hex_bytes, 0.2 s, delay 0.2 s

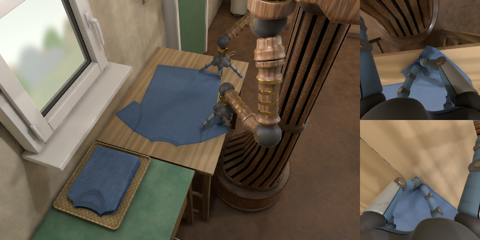R 211 1337 1495, -1 100 0, -26 0 -97, 7, tips 0 -11 179, 146 0 157, 0 15 178, -146 0 157. L 190 1336 1063, 0 100 0, 31 0 -95, 8, tips 0 14 179, 146 0 157, 0 -14 179, -146 0 158. Base. Camera 2135, -4 77 63, 100 6 0

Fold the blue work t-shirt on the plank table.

802815801800800800FFF80081D8028008008008067E6800800800800800800800800800800FFF8007DE80280080080080082380A800800800800800800
